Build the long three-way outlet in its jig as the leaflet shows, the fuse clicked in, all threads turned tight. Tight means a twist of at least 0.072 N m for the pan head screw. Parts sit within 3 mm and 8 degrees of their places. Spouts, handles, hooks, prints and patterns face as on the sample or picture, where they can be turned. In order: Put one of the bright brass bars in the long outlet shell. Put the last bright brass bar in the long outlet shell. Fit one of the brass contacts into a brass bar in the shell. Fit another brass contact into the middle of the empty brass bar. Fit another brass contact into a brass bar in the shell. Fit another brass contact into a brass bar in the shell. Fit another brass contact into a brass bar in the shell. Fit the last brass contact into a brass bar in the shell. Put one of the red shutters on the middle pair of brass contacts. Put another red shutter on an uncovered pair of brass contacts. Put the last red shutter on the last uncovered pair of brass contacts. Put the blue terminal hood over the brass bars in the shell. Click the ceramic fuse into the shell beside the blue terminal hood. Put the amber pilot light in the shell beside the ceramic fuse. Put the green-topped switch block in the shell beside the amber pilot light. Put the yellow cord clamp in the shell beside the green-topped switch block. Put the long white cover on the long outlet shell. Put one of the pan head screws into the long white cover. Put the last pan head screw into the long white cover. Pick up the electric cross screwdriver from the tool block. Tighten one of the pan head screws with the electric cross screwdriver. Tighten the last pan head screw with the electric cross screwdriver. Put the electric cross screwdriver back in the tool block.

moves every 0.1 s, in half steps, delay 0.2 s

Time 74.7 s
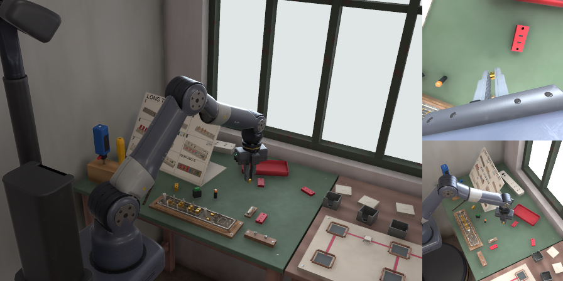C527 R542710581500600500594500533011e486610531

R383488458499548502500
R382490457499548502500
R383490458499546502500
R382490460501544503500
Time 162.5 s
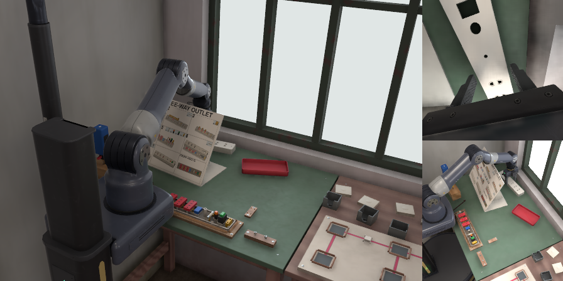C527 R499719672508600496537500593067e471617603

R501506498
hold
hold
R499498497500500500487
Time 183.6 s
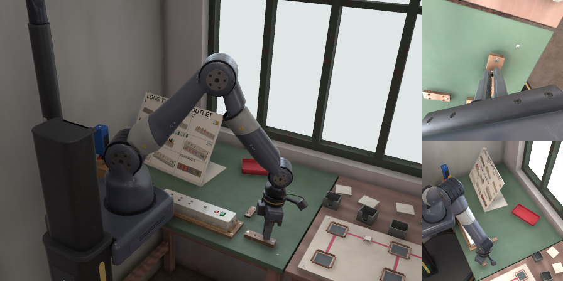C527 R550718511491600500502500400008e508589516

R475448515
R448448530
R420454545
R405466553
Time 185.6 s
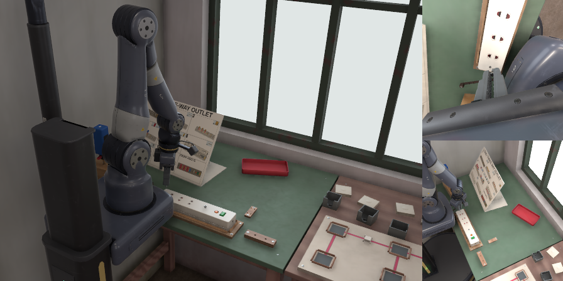C527 R469700556492600499502499400008e453563535

hold
hold
hold
hold
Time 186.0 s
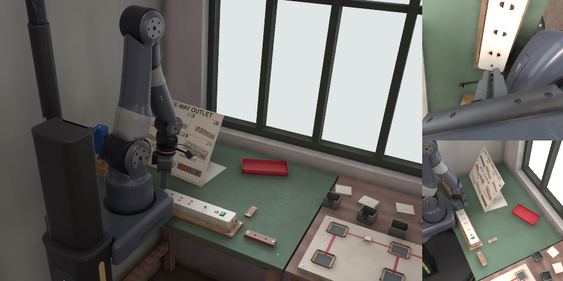C527 R466703558491600500501500400008e456564539

hold
hold
R503500499
hold
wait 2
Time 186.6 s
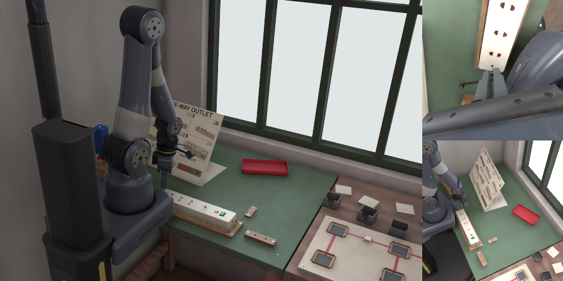C527 R467703558491600500501500400008e456564539

R500506500
R500512500
R500514500
R501514498
R503514499
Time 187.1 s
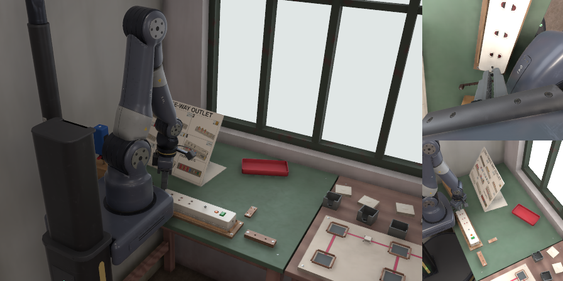C527 R467705558491600500501500400008e458564541

R500512500
R500508500
R500510500
hold
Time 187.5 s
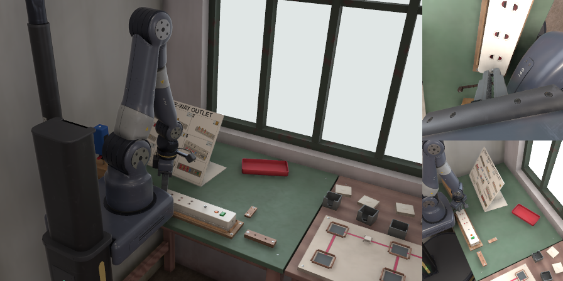C527 R467707558491600500501500400008e461566545

hold
R502506501
R501504503
R501502503
R499502502
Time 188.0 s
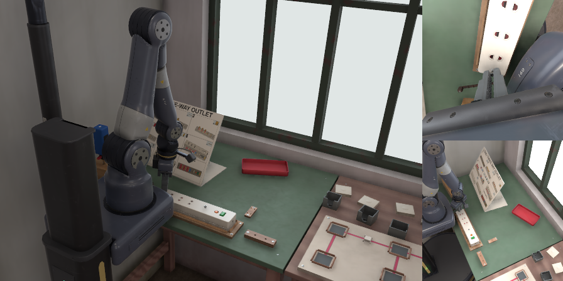C527 R467707558491600500501500400008e461566545

R498500499
R498500496
hold
R502500497
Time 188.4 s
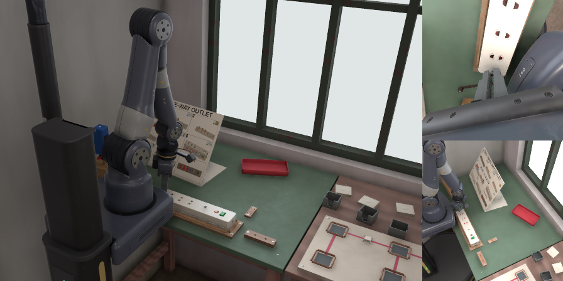C527 R466708558491600500501500400008e461566546

hold
R503500499
R504500501
hold
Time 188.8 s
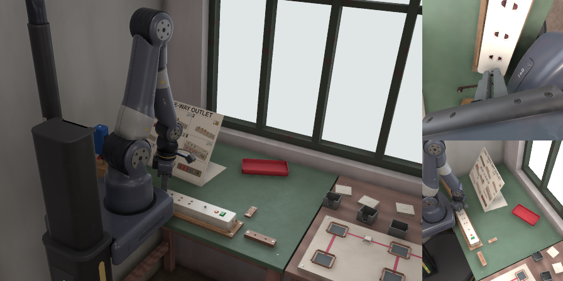C527 R467708558491600500501500400008e462566546

R503500502
R501500503
hold
R499502497
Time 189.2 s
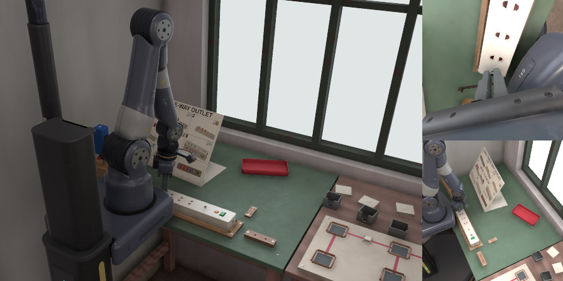C527 R467708558491600500501500400008e462566546

hold
hold
hold
R500494500
R500486500
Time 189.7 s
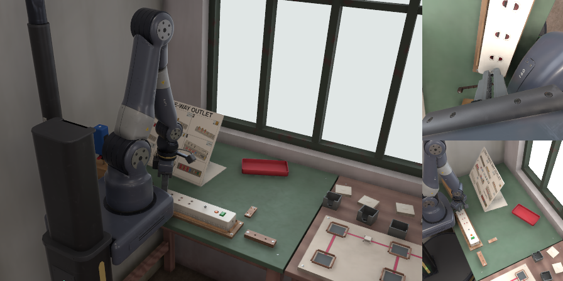C527 R467708558491600500501500400008e462566546

R501482498
R501482498
R500486500
R500490500
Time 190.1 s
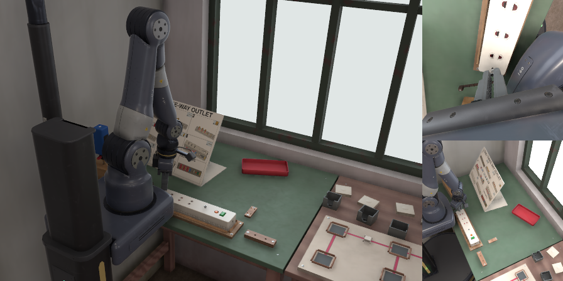C527 R467706558491600500501500400008e459565543

hold
hold
R500498500
hold
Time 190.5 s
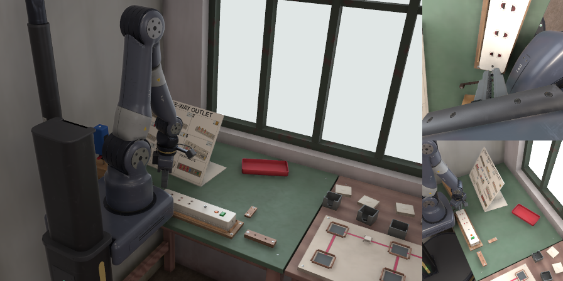C527 R467703558491600500501500400008e457564540

hold
R501508498
R499514497
R500514500
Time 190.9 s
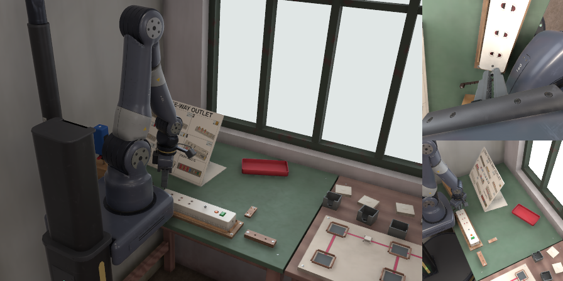C527 R467703558491600500501500400008e456564539

R500514500
R500514500
R501512498
R501508498
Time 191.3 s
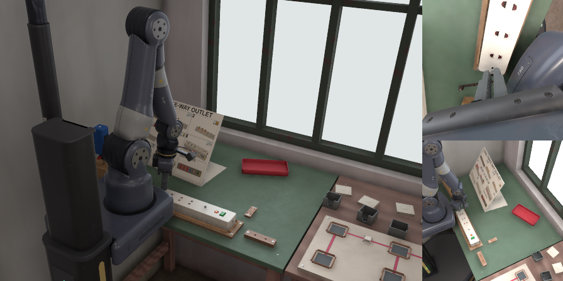C527 R467706558491600500501500400008e460565544

R500506500
hold
hold
R502504501
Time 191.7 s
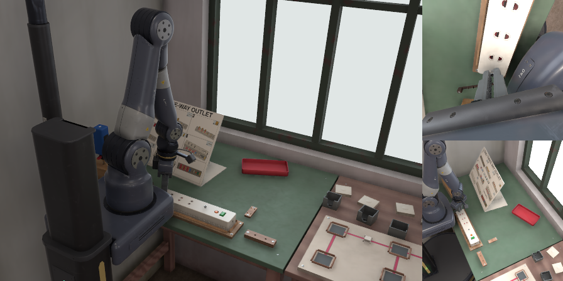C527 R467708558491600500501500400008e462566546

R502502504
R499502504
hold
R498500499
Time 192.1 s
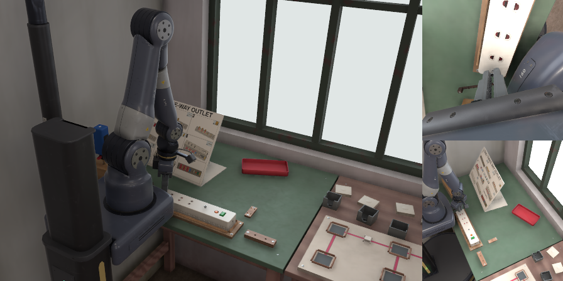C527 R467708558491600500501500400008e462566547

R498500496
R499500494
R501500496
R502500497
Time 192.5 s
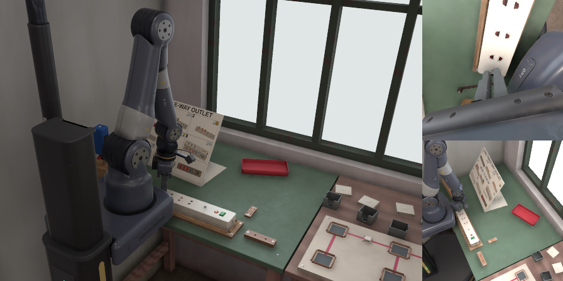C527 R466709558491600500501500400008e462566547

R504500498
R506500499
R506500502
R502500504500500500500
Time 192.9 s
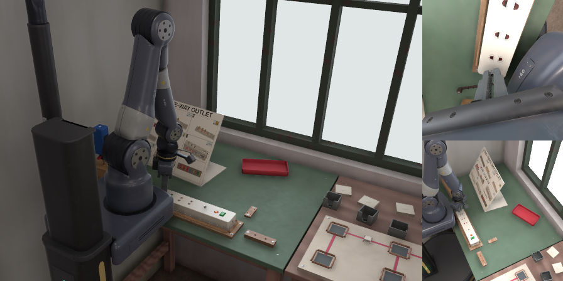C527 R467709558491600500501500400008e463566547

hold
R500502500
R498502499
hold
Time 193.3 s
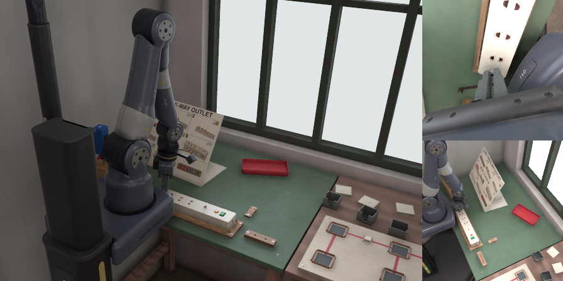C527 R467709558491600500501500400008e463567547

hold
hold
R501502498
R501504498
R500506500
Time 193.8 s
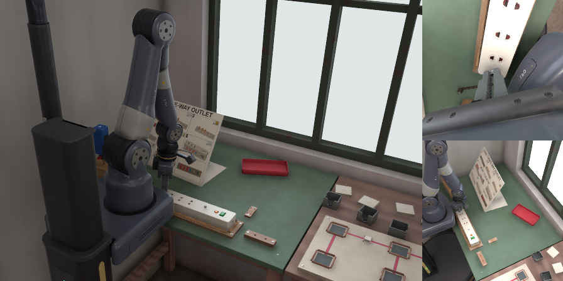C527 R467709558491600500501500400008e463567548

R500506500
hold
R501502498500500500506
hold
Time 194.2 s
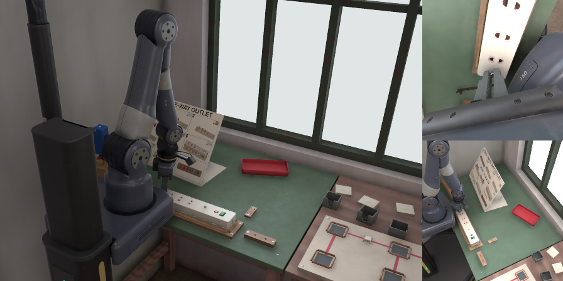C527 R467710558491600500501500400008e465568549

hold
hold
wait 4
R500490500
R499478502
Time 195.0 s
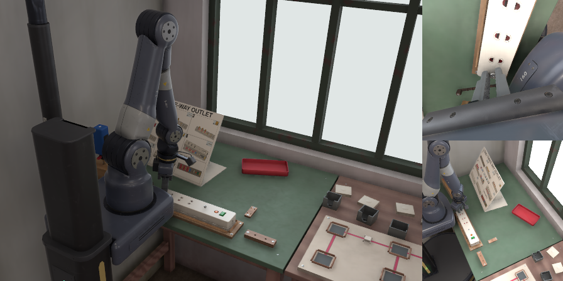C527 R467710558491600500501500400014e465568550

R495462504500494500500
R487444508500488500500
R467426519501480498500
R450416531499472497540
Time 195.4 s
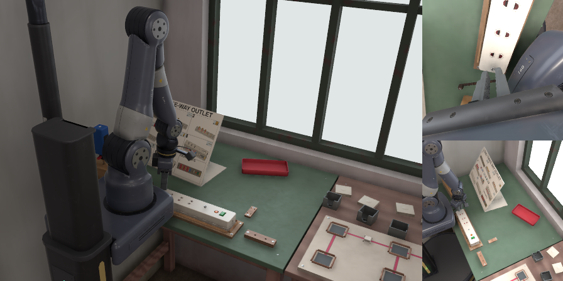C527 R466704559491600499504500400014e459565543

R434418539499466497540
R426424546501462498540
R423428551501458498539
R423430551500454500500
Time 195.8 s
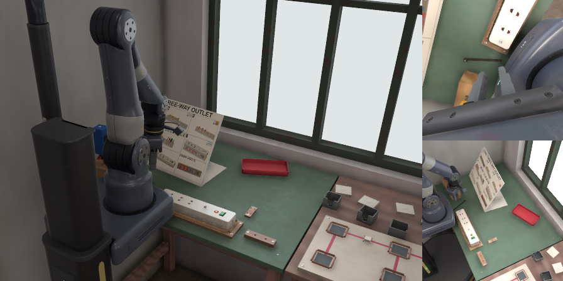C527 R454686566494600498526500403030e442561519

R420430552500452500500
R420430552503454499500
R419430553503454499500
R419432553503454499500
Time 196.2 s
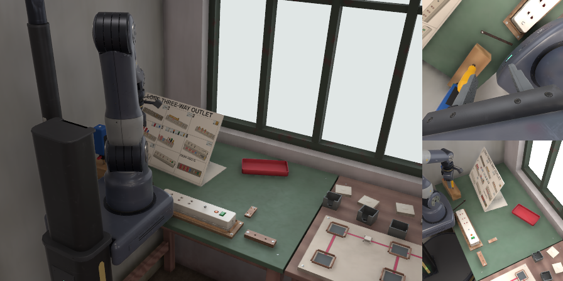C527 R439673575497600497553499415061e444562510

R418432555503454499500
R419440553500460500500
R423466551500466500500
R433496544502474501500
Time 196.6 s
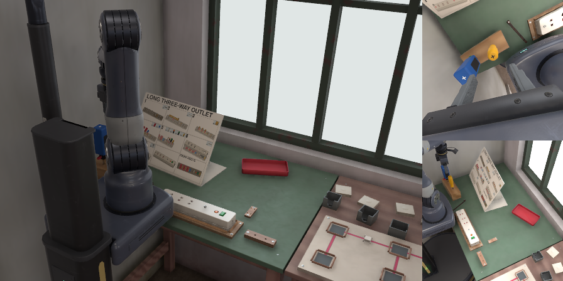C527 R419656588500600499580499441064e447562515

R455528530502480501500
R477546516502486501500
R491544506502492501500
R499528502502494501500
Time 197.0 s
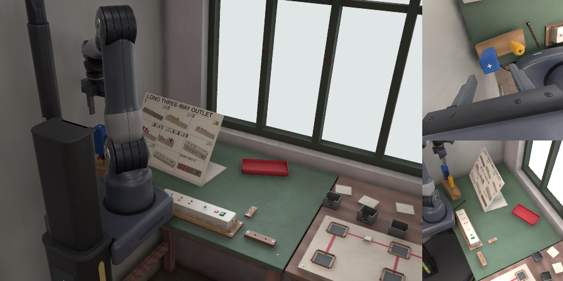C527 R406657596501600499590499456064e442561527

R501512498
hold
hold
hold
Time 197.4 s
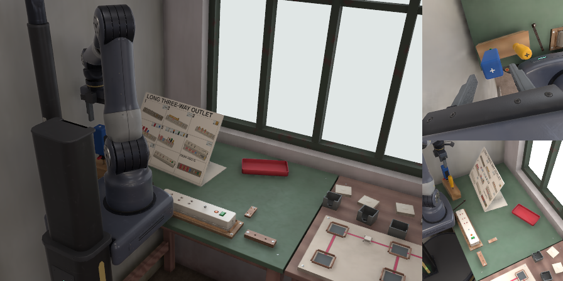C527 R406662596500600500592499460064e440562531

R502508501500502500500
R500520500502504501500
R501532498
R501542498500502500500
R500552500
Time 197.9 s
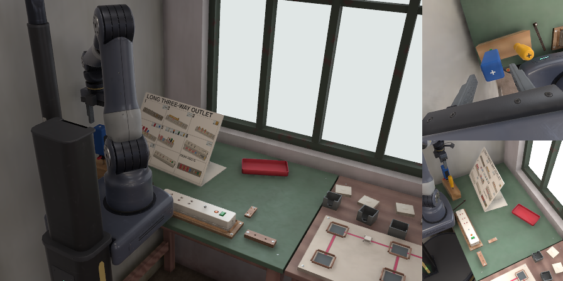C527 R405665596500600500591500458064e439562532

R500558500500500500489
R503556499
R503550499
R501538498
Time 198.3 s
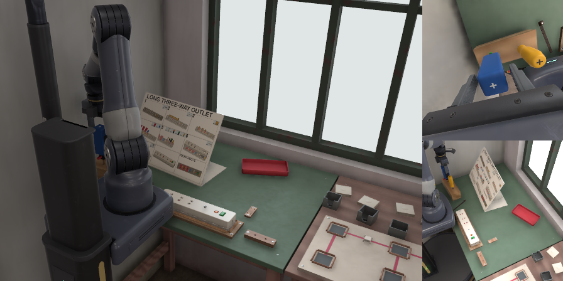C527 R405677596500600500591500458059e436563538

R501526498
R501514498
R503508499
hold
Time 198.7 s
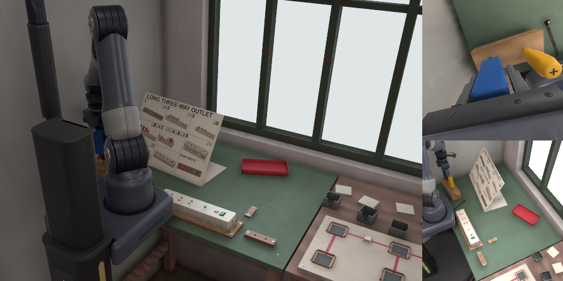C527 R405685596500600500591500458053e433564544

hold
R501498498500500500480
hold
hold
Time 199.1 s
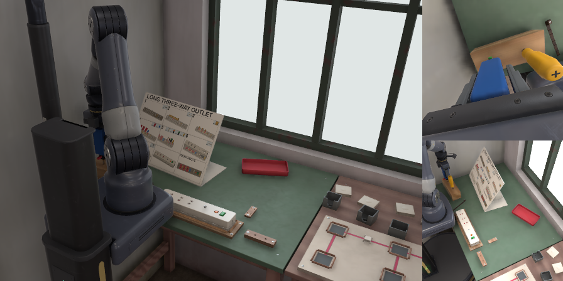C527 R405686596500600500591500458053e432565545

hold
hold
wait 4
R502498497
hold
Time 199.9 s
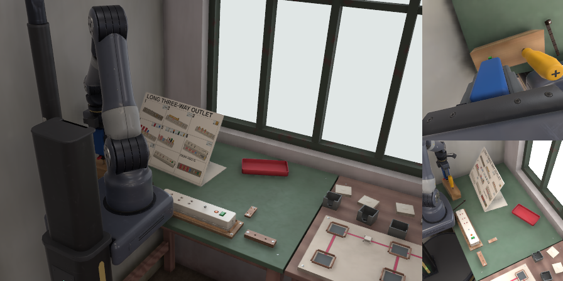C527 R405686596500600500591500458042e432565545

hold
R501498498500500500500
R501496498
R501488498
R501472498
R503448499
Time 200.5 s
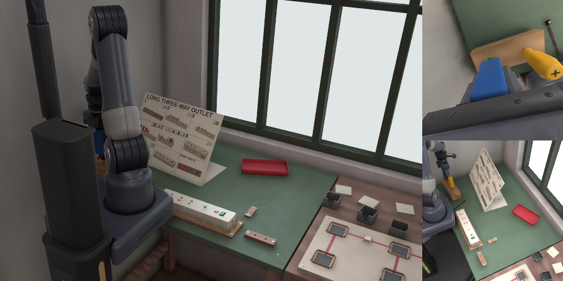C527 R405686596500600500591500458042e433564545

R504426498
R507408500500502500500
R519402504500504500500
R555416509500512500500
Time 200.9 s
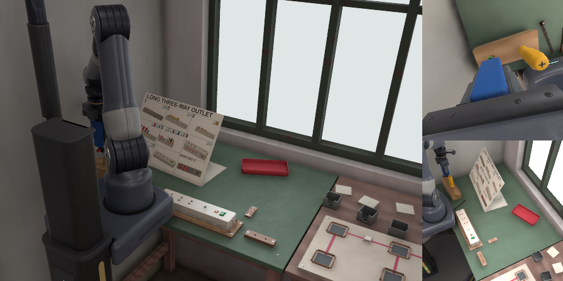C527 R405676596500600500591500458042e436563538

R589436508500520500500
R608460495500528500500
R618482474500532500500
R613498449500536500500
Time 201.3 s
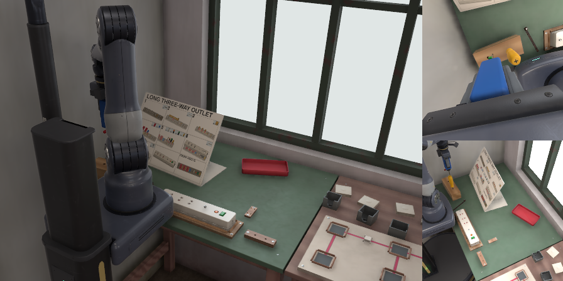C527 R416658598500600500587500450042e443561526

R603508428499540497500
R595518415499542497500
R587528410498542499500
R581536408498544499500
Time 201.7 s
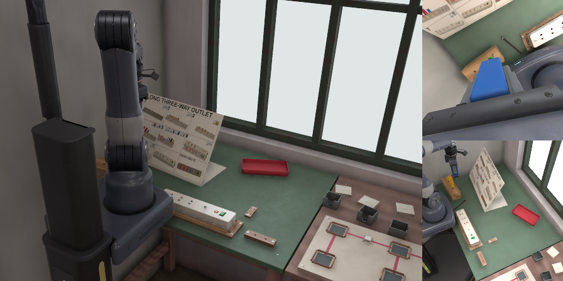C527 R440656589499600500570501429042e444562511

R575540409498544499500
R565540416498540499500
R555534428498534499500
R536522452498522499500
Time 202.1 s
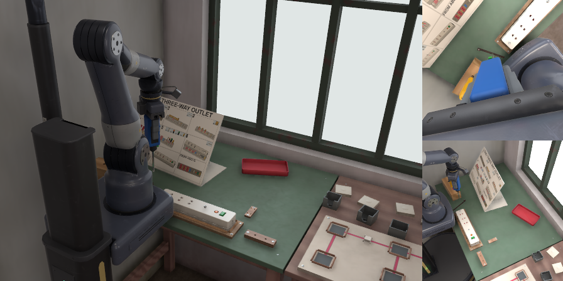C527 R458663569499600500544500410042e435566498

R521512473498512499500
R509506487
R503502495500502500500
hold
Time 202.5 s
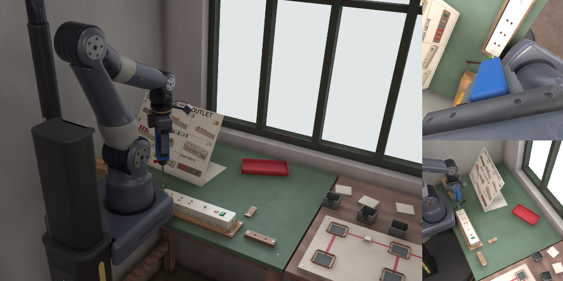C527 R466668558499600500528500404042e426567498

hold
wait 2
R501498503
hold
R502500501
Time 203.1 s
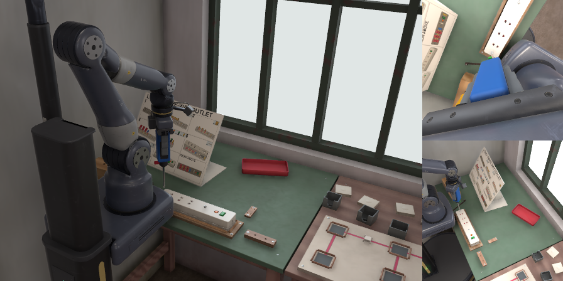C527 R467669558499600500527500404042e426567498

hold
hold
hold
R502502501
R502508501
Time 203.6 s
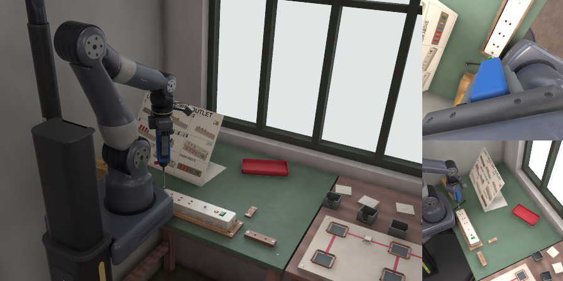C527 R467669558499600500527500404042e426567498

R502510501
R502508501
R502506501
R500504500
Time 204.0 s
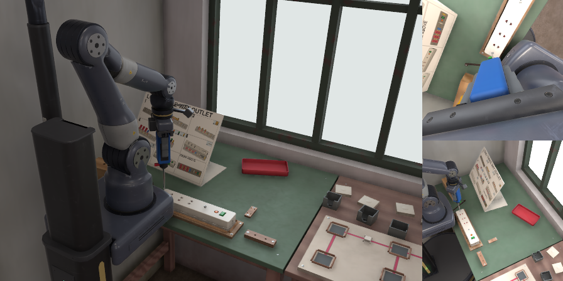C527 R467671558499600500527500404042e427566500

R501504498
R501504498
R502506501
R502506501
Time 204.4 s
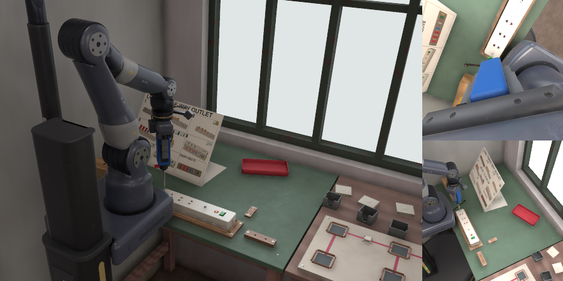C527 R467673558499600500527500404042e428566501

R503506499
R503508499
R502510501
hold
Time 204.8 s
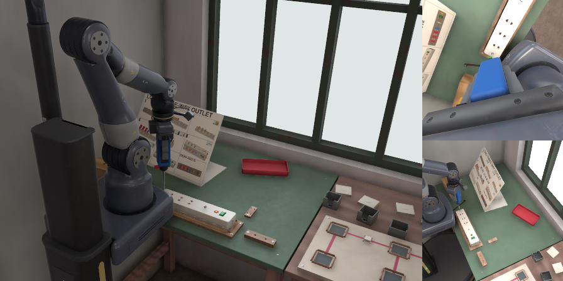C527 R467673558499600499527500404042e428565502

hold
R501510498
hold
hold
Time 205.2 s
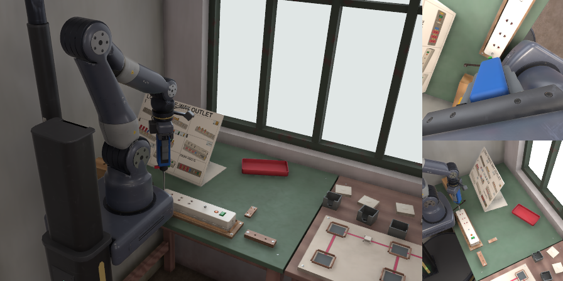C527 R467673558499600499527499404042e429565502

hold
R502510501
hold
hold
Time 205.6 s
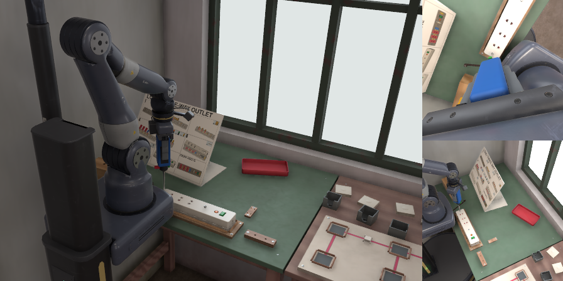C527 R467674558499600499527500404042e428565502

R501510498
hold
hold
R502510501
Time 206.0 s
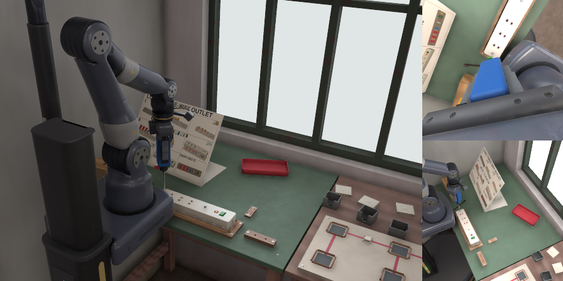C527 R467674558499600499527500404042e429565502

hold
hold
R501510498
hold
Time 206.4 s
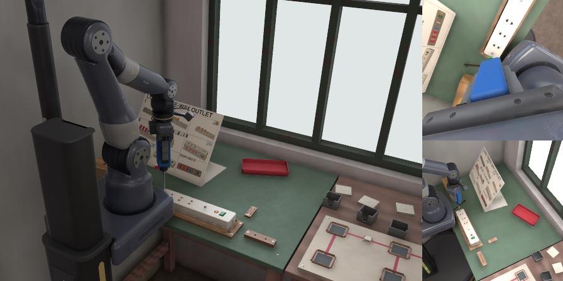C527 R467674558499600499527499404042e429565503

hold
hold
R502510501
hold
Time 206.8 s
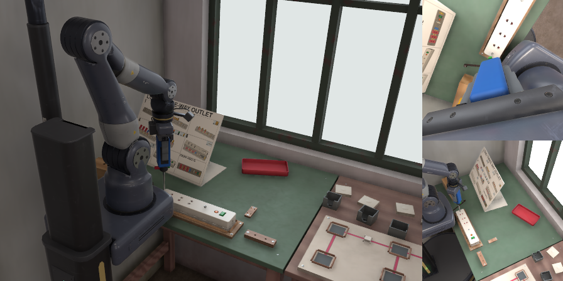C527 R467674558499600499527500404042e429565503

hold
R501510498
hold
R503508499501500498500
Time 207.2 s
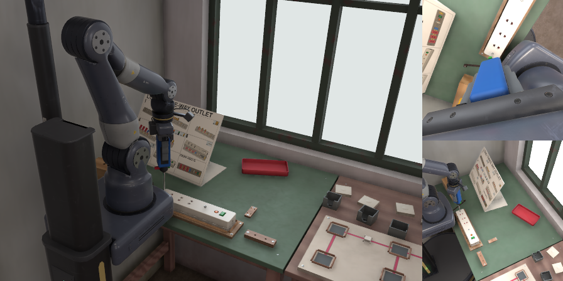C527 R467674558499600499527499404042e429565503

hold
hold
hold
hold
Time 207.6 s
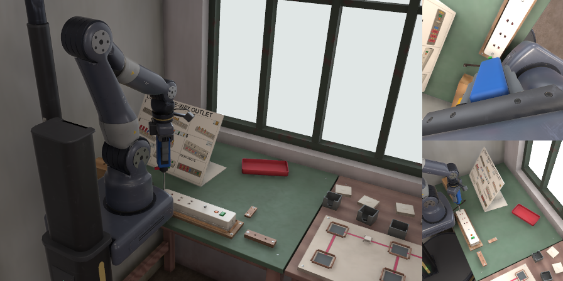C527 R467674558499600499528500404042e429565503

hold
hold
R502508501
hold
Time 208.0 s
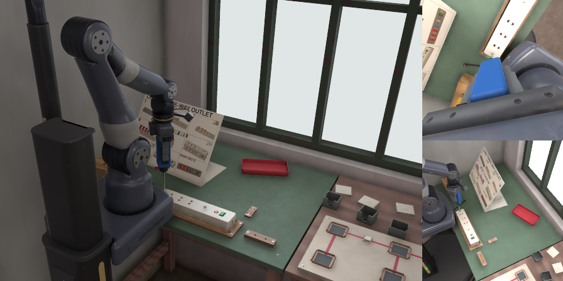C527 R467674558499600500529500404042e429565503

hold
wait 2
R503506499501500498500
R503502499501498498500
R503500499501496498500
